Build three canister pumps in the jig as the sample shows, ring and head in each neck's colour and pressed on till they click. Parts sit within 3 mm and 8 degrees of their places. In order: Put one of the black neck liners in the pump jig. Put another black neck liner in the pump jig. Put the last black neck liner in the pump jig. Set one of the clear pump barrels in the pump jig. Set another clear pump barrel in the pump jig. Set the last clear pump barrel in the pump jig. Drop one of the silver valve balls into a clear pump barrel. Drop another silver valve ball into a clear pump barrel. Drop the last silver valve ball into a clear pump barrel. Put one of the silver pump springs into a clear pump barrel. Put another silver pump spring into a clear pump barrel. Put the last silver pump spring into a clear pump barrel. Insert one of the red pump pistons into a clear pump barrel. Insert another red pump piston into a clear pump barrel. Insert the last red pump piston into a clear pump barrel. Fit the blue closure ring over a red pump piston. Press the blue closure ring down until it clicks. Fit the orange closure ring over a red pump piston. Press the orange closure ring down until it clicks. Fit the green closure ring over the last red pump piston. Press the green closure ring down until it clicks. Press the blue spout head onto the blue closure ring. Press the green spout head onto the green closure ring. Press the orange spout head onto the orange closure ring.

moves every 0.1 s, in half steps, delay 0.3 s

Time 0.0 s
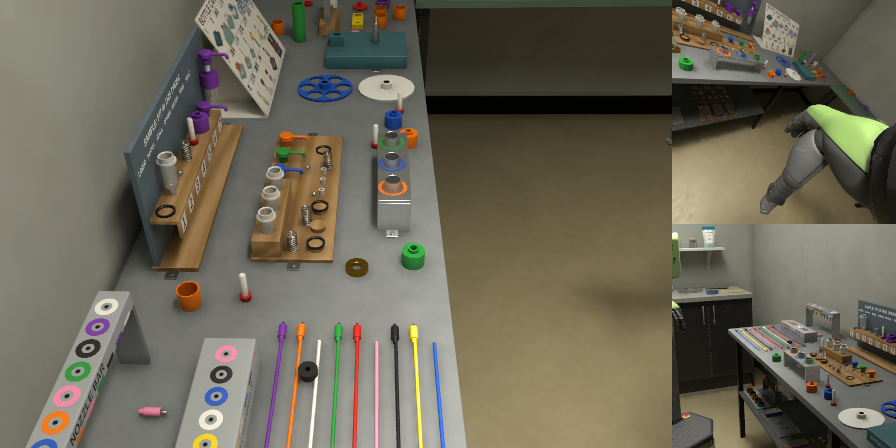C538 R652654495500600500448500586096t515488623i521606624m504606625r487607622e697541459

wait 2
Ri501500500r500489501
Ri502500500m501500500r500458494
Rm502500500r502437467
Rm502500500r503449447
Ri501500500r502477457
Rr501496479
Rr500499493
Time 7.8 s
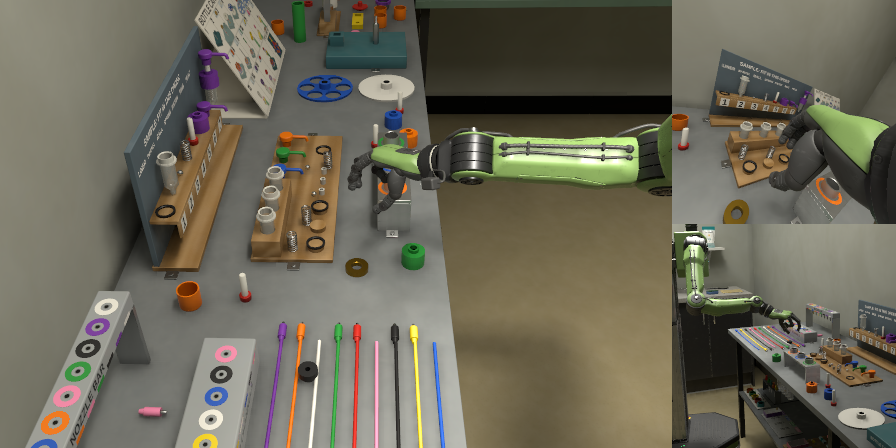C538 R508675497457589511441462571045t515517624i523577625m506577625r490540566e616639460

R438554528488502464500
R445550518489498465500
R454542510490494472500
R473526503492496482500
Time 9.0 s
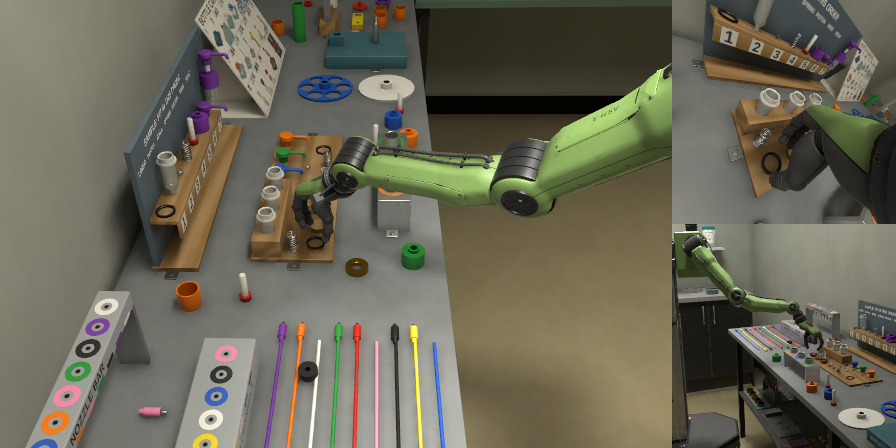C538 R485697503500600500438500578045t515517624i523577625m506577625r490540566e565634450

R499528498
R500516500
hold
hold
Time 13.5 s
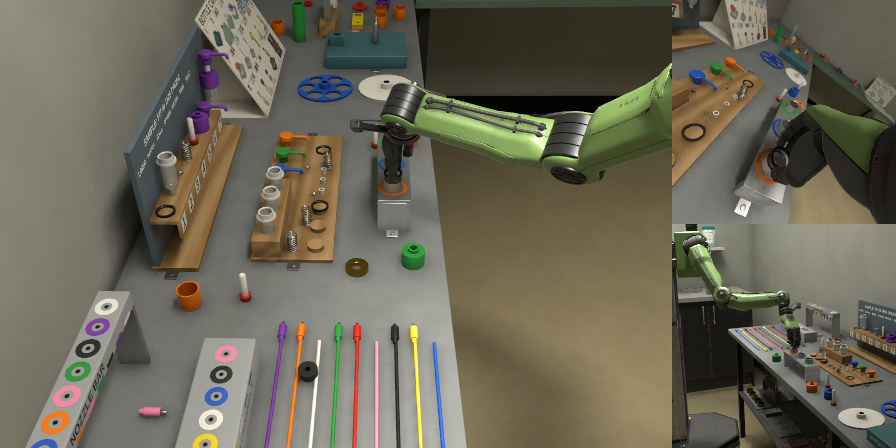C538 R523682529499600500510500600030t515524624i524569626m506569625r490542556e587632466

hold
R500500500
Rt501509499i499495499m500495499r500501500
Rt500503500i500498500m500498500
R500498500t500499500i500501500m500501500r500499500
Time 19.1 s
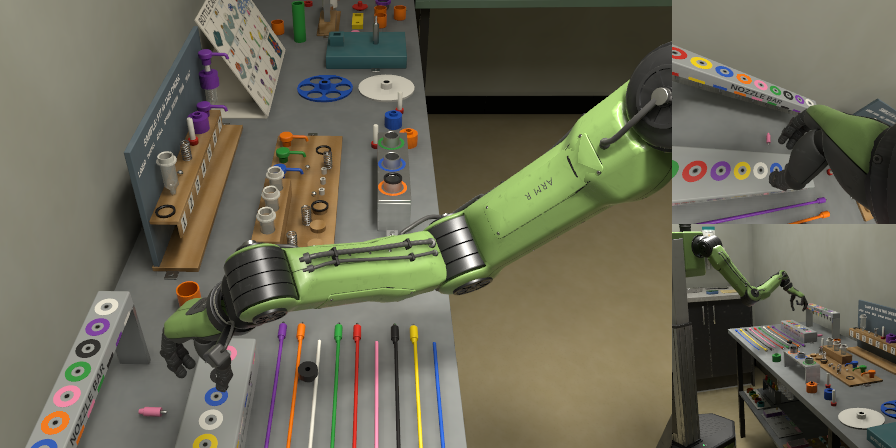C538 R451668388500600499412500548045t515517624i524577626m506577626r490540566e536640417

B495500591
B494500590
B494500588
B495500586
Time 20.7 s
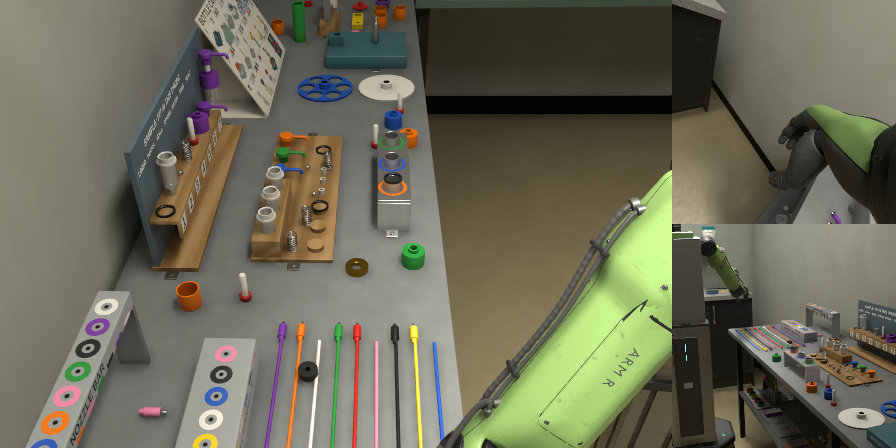C538 R500668254500600500408500461045t515517624i524577626m506577626r490540566e530640337

B498500529
R500500500 B498500522
B499500515
R499500503 B500500509
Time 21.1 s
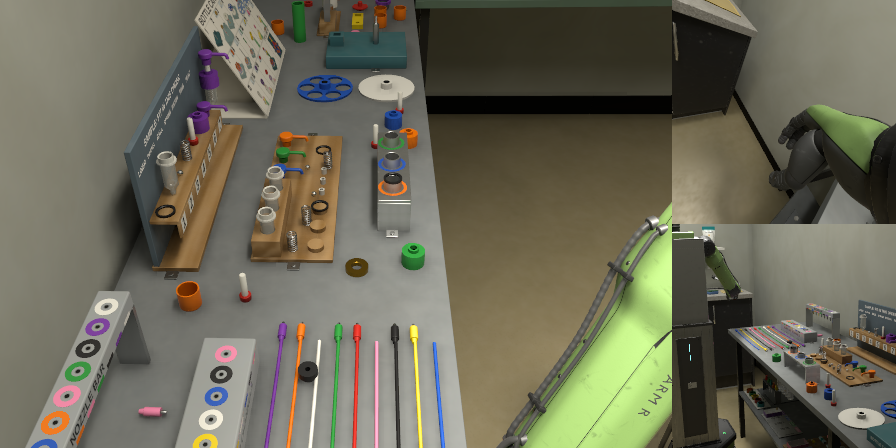C538 R512668243500600500413500451045t515517624i524577626m506577626r490540566e535640327

B499500502
B494500496
B487500489
B478501483
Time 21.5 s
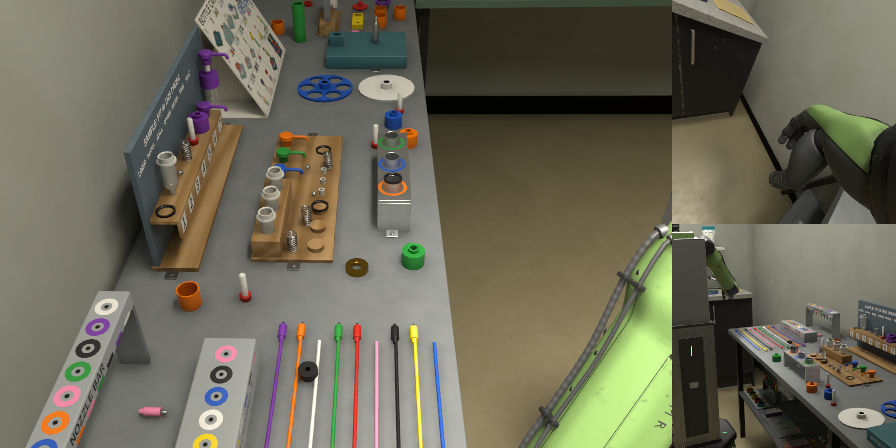C538 R519668238500600500415500447045t515517624i524577626m506577626r490540566e537640324

B469501478
R498498505 B461501474
R500498504 B454501469
B447502462
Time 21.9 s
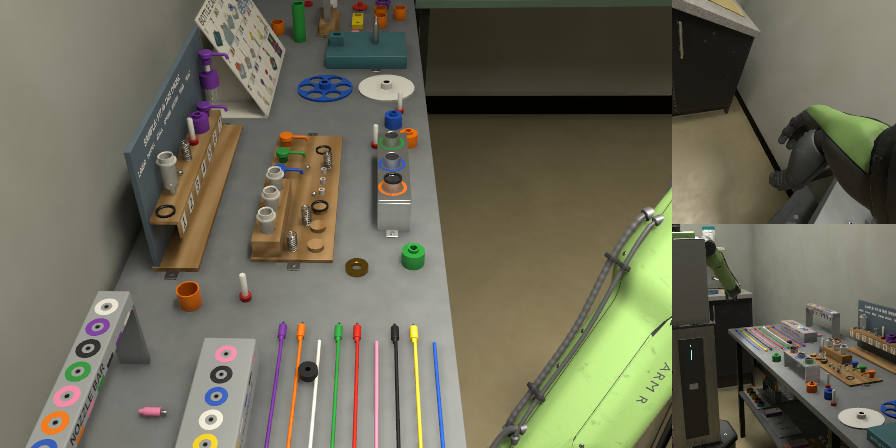C538 R515669246500600500414500450045t515517624i524577626m506577626r490540566e536640331

B441502456
R500498504 B436503452
B433503449
B429503447
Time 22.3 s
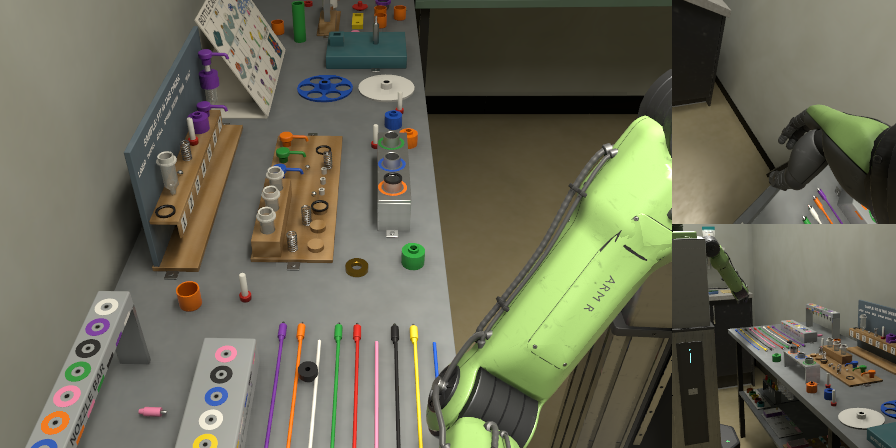C538 R502669279500600500409500460045t515517624i524577626m506577626r490540566e533640357

B427504446
B425504443
B425504444
B426504446
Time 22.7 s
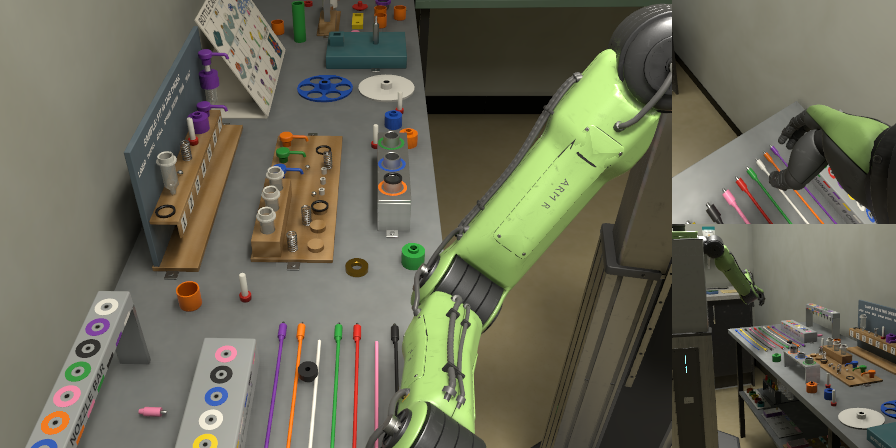C538 R491669327500600500404500473045t515517624i524577626m506577626r490540566e533640398

B429504446
B432504449
B436503453
B439503456
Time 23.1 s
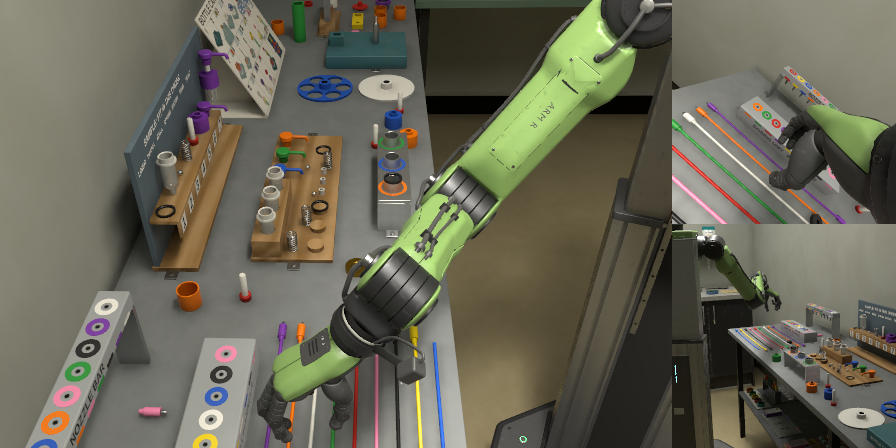C538 R487668380500600500401500490045t515517624i524577626m506577626r490540566e540640443

B446502460
B452502464
B460502470
B467501476
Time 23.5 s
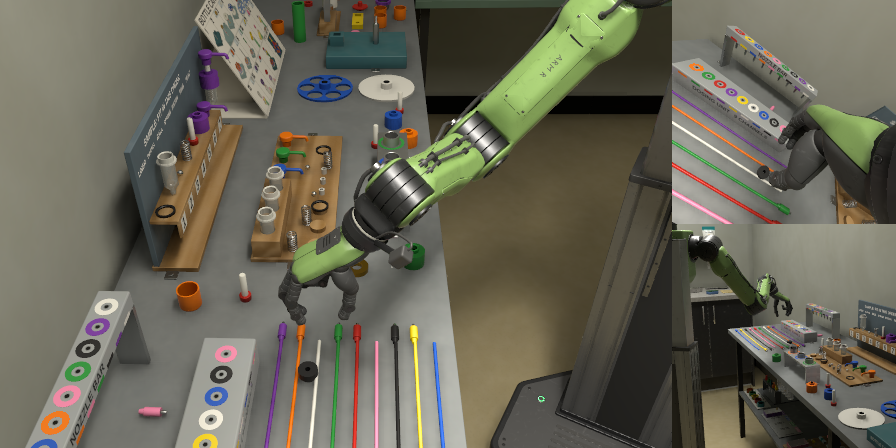C538 R491668425500600500400500503045t515517624i524577626m506577626r490540566e552640481

R498500496 B475501484
B483501490
B492501494
R498502496 B500501494
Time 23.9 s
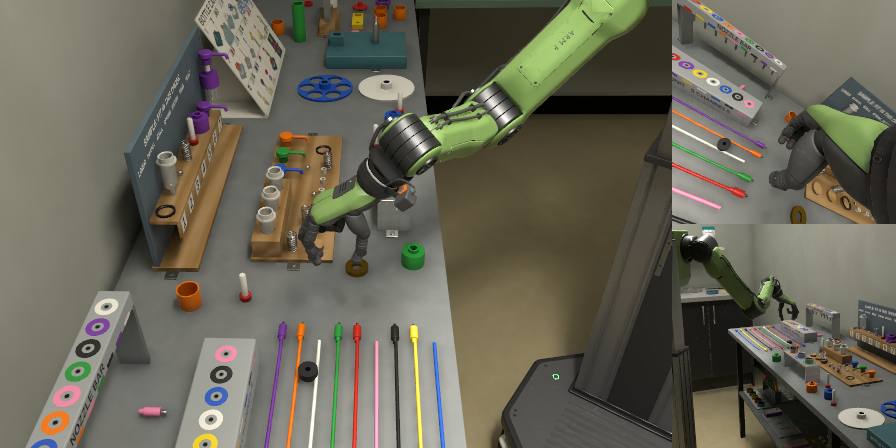C538 R496668452500600500401500512045t515517624i524577626m506577626r490540566e563640505

B505501484
B509500469
R499500503 B512500454
B514500443
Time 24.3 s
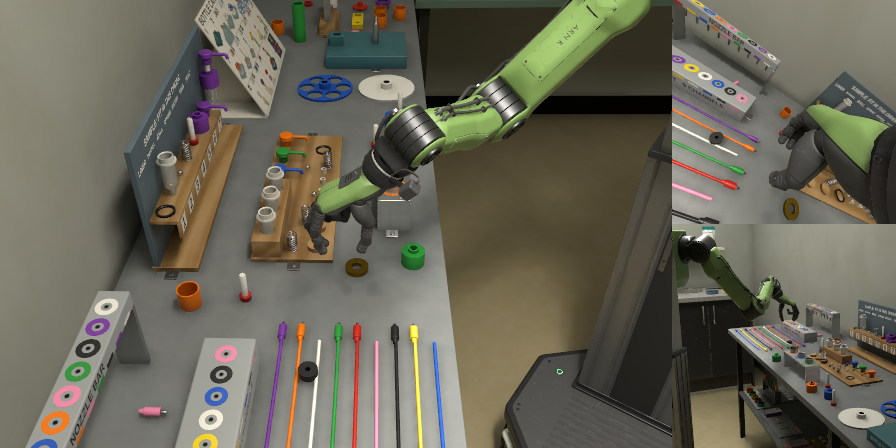C538 R498668456500600500401500513045t515517624i524577626m506577626r490540566e566640510

B517499433
R500500500 B519499425
B522499419
R501502502500502500500 B523499415
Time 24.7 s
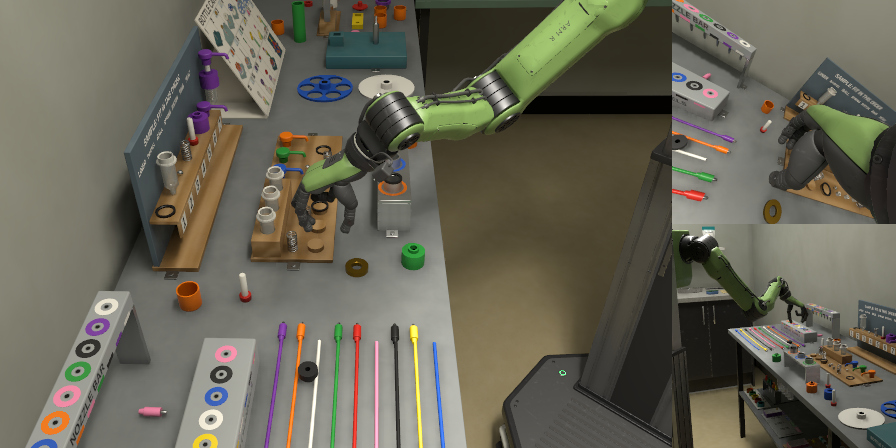C538 R491668473500600500403500525045t515517624i524577626m506577626r490540566e565640517

R501500502 B523498412
B523498411
B522498415
B521498421
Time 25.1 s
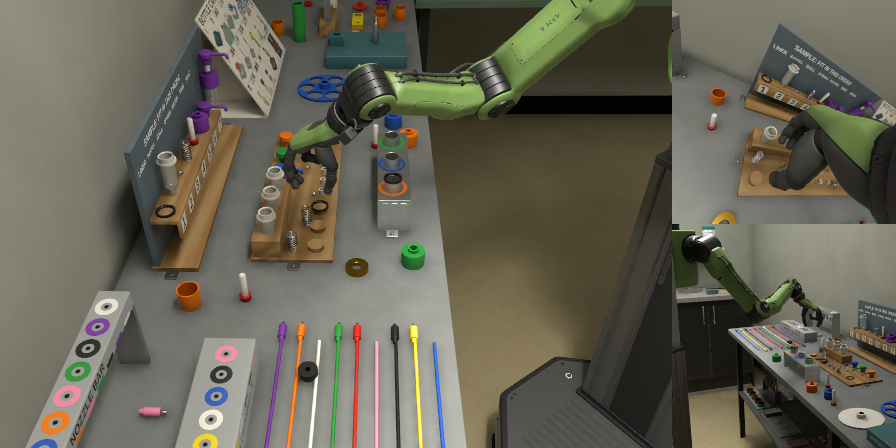C538 R485668504500600500411500546045t515517624i524577626m506577626r490540566e567640530

R500500500 B519498428
B517499439
R500500500 B514499451
B510499463
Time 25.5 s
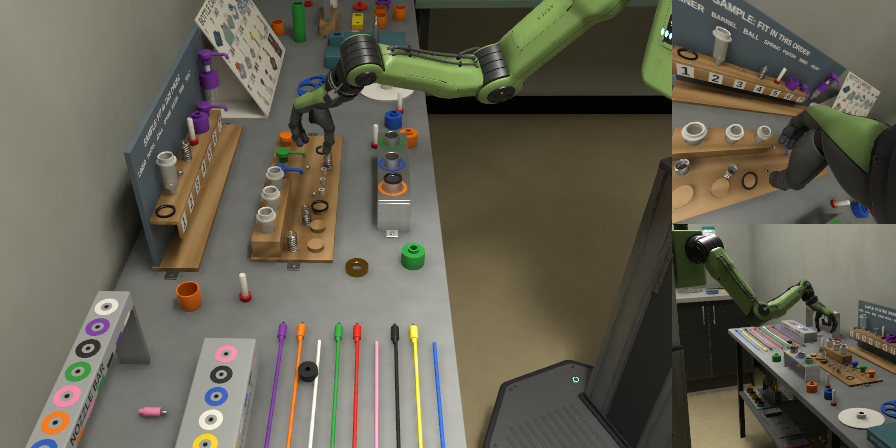C538 R486668537500600500424500565045t515517624i524577626m506577626r490540566e572640545

R501498497500498500500 B506499476
R501498497 B503500490
R501498497
hold
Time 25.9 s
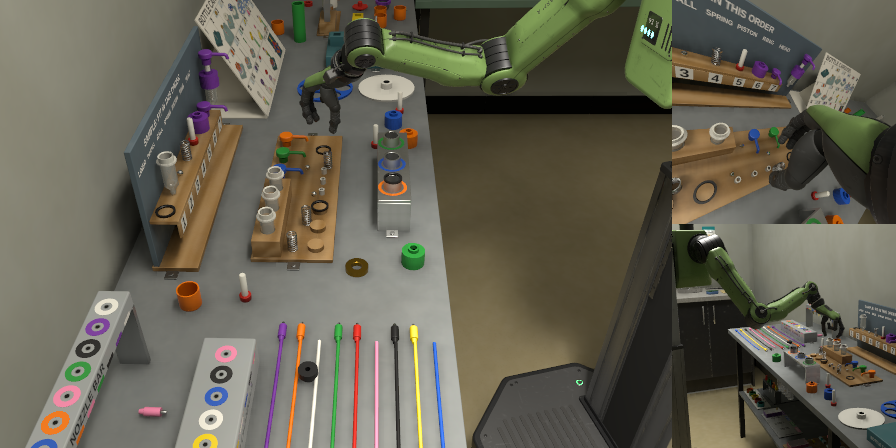C538 R489669556500600500433500574045t515517624i524577626m506577626r490540566e576640553

hold
hold
hold
hold
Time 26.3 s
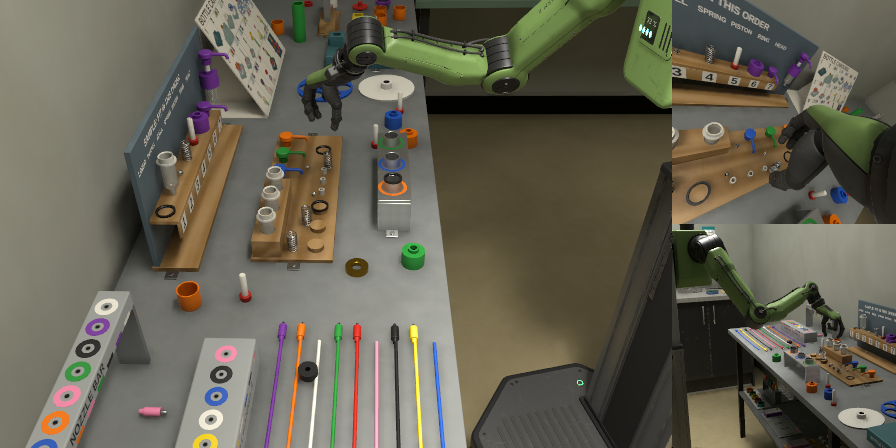C538 R490668557500600500433500575045t515517624i524577626m506577626r490540566e577640554

R498518486500490500500
R495536469500478500500
R496552456500470500500
R494556452500468500500
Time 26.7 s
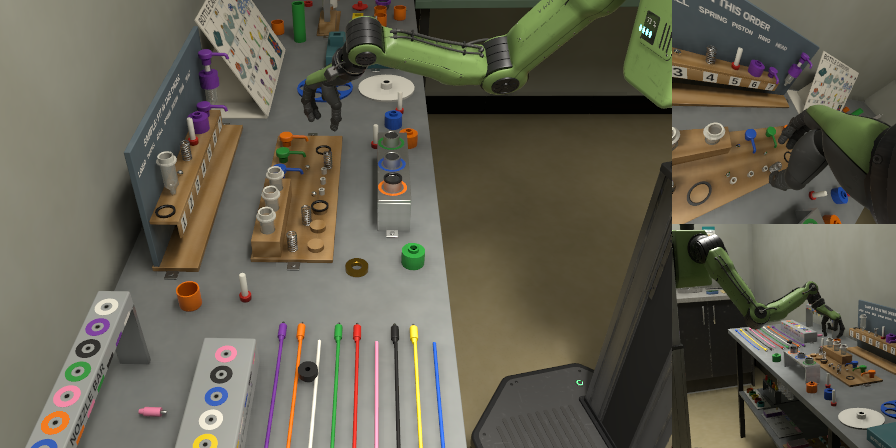C538 R490668557500600500433500574045t515517624i524577626m506577626r490540566e577640554

R492562449500466500500
R491564445500466500500
R492568442500466500500
R493570440500468500500
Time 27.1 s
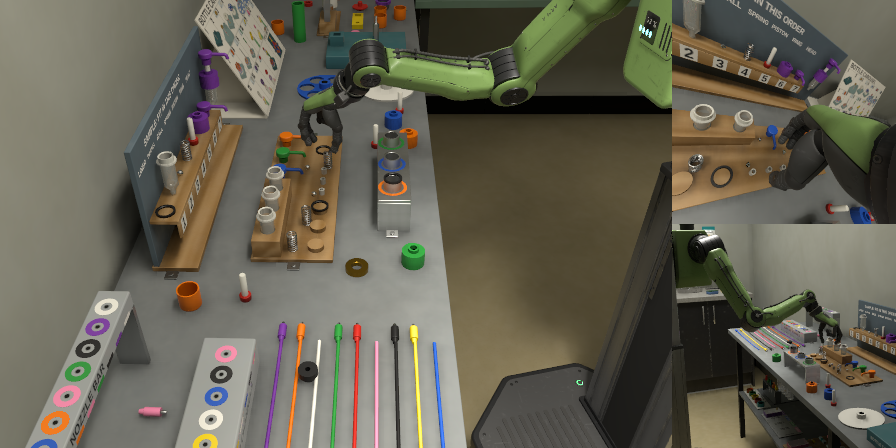C538 R488679548500600500419500558045t515517624i524577626m506577626r490540566e580644549

R494560448498474501500
R496544460499480503500
R497524479
R499510492500496500500
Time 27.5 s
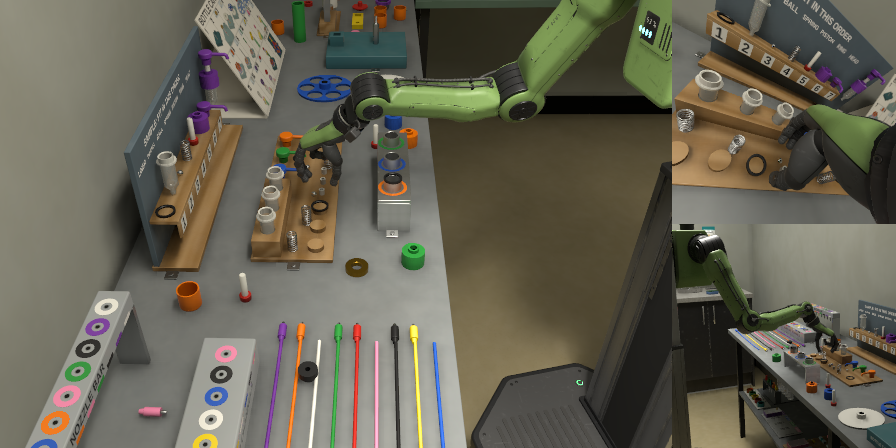C538 R487693536501600500407501538045t515517624i524577626m506577626r490540566e582648541

hold
hold
hold
hold
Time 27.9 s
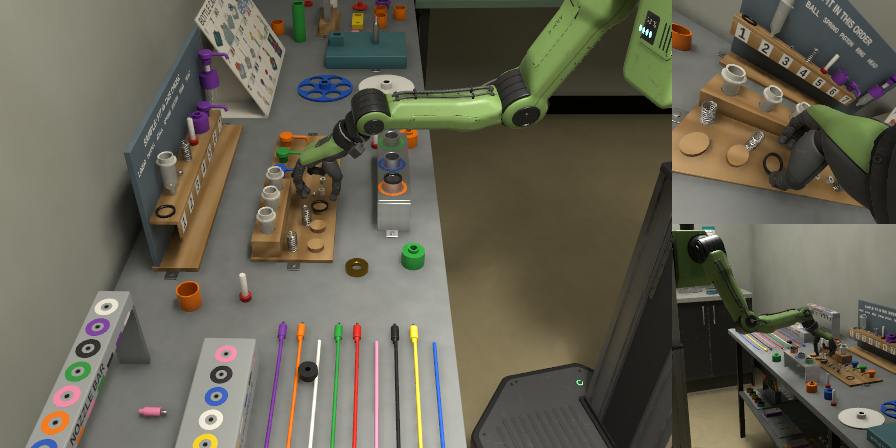C538 R486697533500600500405500531045t515517624i524577626m506577626r490540566e583649537

hold
R501500502
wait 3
R502516499500498500500
R504534500500496500500
R504538500
R500526500500498500500
